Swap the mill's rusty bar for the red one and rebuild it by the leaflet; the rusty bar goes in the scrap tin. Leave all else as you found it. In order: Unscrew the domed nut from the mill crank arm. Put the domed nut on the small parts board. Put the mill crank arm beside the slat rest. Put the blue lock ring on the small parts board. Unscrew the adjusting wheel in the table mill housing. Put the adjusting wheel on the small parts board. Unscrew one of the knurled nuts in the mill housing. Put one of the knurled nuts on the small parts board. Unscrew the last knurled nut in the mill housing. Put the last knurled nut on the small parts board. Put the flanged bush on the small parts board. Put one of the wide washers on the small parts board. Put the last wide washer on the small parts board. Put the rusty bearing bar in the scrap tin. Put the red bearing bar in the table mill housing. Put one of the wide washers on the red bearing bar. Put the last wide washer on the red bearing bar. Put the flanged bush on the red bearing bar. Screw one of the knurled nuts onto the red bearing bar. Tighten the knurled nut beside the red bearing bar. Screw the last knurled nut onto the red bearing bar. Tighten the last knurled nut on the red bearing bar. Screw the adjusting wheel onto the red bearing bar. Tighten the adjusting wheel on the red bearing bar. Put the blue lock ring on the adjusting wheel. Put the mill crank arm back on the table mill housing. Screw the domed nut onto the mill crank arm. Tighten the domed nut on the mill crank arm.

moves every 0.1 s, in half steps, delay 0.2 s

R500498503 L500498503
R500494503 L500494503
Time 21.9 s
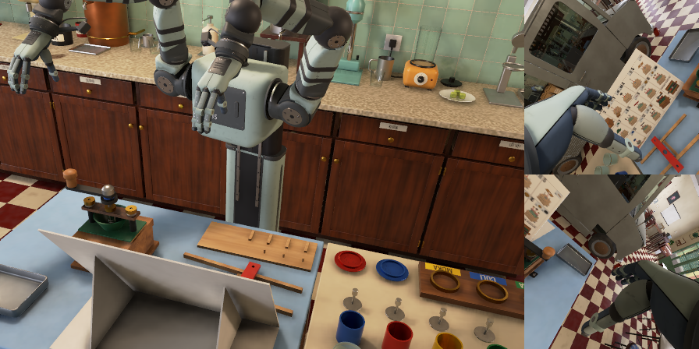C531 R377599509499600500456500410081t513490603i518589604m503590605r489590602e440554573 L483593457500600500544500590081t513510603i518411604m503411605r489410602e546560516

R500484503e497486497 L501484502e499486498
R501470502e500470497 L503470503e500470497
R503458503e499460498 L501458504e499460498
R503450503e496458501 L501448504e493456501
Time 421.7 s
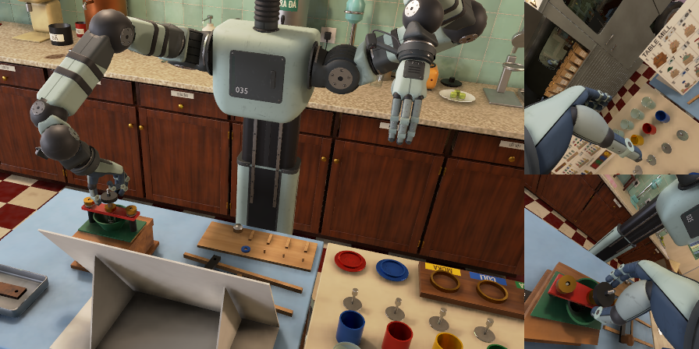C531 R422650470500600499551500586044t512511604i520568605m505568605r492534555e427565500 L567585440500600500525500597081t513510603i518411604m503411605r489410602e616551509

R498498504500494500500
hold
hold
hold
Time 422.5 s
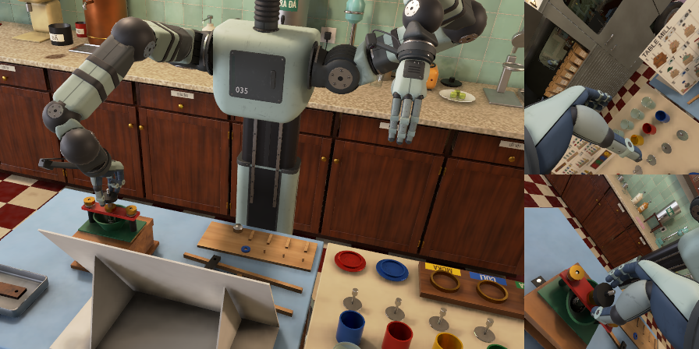C531 R422650470500600500518500598044t512511604i520568605m505568605r492534555e438567496 L567585440500600500525500597081t513510603i518411604m503411605r489410602e616551509

R498500504t500505500i500495500m500495500
Rt500505500i500495500m500495500
Rt500501500i500499500m500499500
Rt500507498i499497499m500497499r500500499
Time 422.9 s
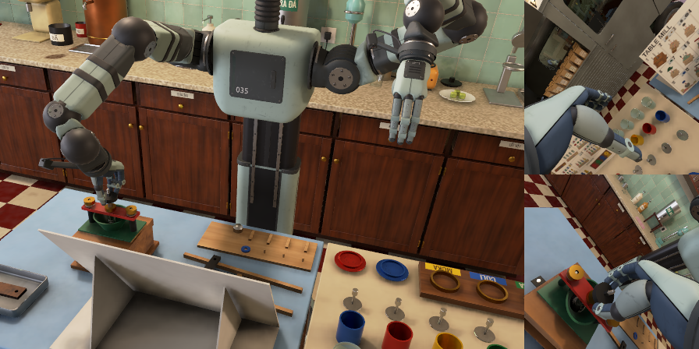C531 R422650470499600500518500598032t513517605i520562606m505562606r492534555e438567496 L567585440500600500525500597081t513510603i518411604m503411605r489410602e616551509

Rt501513497i499494499m500495498r500500498
Rt501517496i499492498m500493497
R500500503500510500500t501515496r500500497
R501500504500550500500t501516496i499491498m500491497
R501500504499590498500m500491498r500500498
R501500504499608498500r500500498
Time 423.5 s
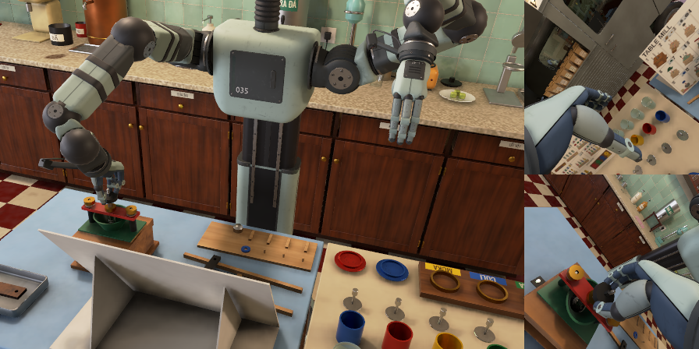C531 R422650470499600500521500598030t513519604i520561605m505561605r492534553e436567496 L567585439500600500525500597081t513510603i518411604m503411605r489410602e616551509

R501500504500610500500r500500498
R503500503501610502500
R503500503500610500500r500500498
R503500503500610500500e462456557
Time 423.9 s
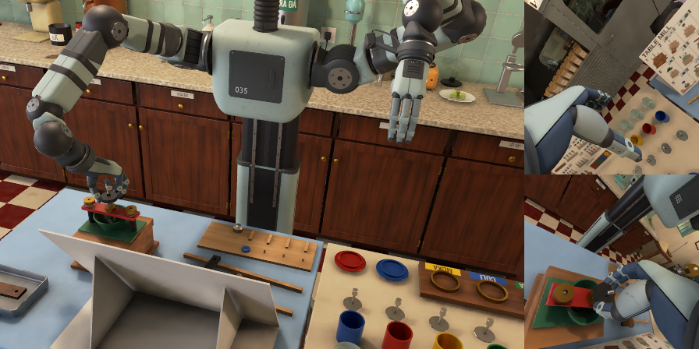C531 R422650470500600500587500549029t513518604i521560605m506560605r492534550e417561508 L567585440500600500525500597081t513510603i518411604m503411605r489410602e616551509

R503500500500608500500
R503500500498608501500i499493499m499493498r500501499
R501500502500610503500
R501500502501610502500
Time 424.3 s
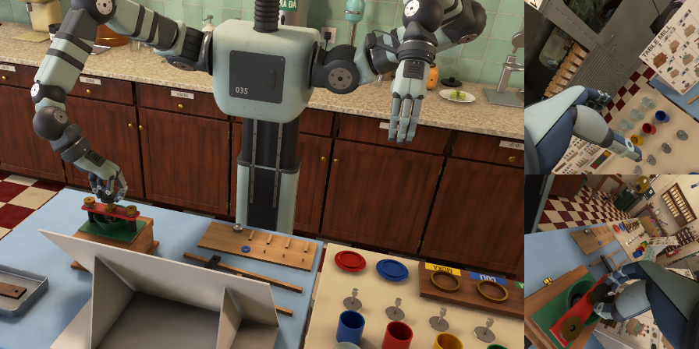C531 R422650470500600501598500478029t513517604i520559605m506559605r492534549e412553518 L567585440500600500525500597081t513510603i518411604m503411605r489410602e616551509

R501500502500610500500
R501500502500610500500r500501499
R501500502501606502500e543470491
R500500503500596503500e552476478
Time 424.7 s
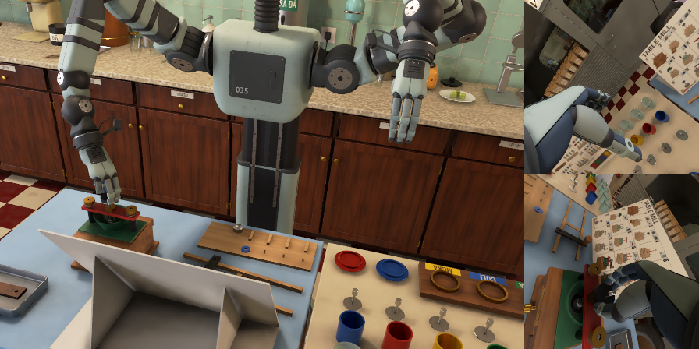C531 R422650470501600500549500413029t512517604i520559605m505560605r492535548e412544527 L567585440500600500525500597081t513510603i518411604m503411605r489410602e616551509

R500500503500586503500
R500500503501582502500
R500500503501580502500
R500500503501582502500
